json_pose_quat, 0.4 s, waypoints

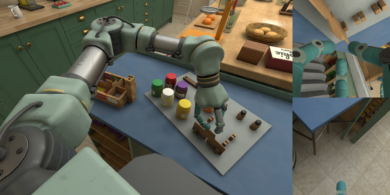R 289 -437 198, 64 52 -56, 54 -83 -15, 142, tips 0 -82 147, 71 41 147, -71 41 147. L 431 32 113, -15 -46 -88, 95 -31 0, 23, tips 0 20 146, 17 -9 146, -16 -10 147. Base. Head 38 46. Camera 89 48 520, 55 43 -72, 61 -79 0
{"right": {"position": [0.289, -0.437, 0.198], "rotation": [0.197, -0.857, -0.218, -0.423], "gripper": 0.142, "thumb": [0.000, -0.082, 0.147], "index": [0.071, 0.041, 0.147], "middle": [-0.071, 0.041, 0.147]}, "left": {"position": [0.431, 0.032, 0.113], "rotation": [0.148, 0.783, 0.570, -0.201], "gripper": 0.023, "thumb": [0.000, 0.020, 0.146], "index": [0.017, -0.009, 0.146], "middle": [-0.016, -0.010, 0.147]}, "base": [0.000, 0.000, 0.000], "head": [0.659, 0.803]}

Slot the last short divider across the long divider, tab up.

{"right": {"rotation": [0.196, -0.857, -0.218, -0.424]}, "left": {"position": [0.430, 0.032, 0.077], "rotation": [0.146, 0.783, 0.570, -0.201], "index": [0.017, -0.010, 0.146], "middle": [-0.017, -0.010, 0.146]}}
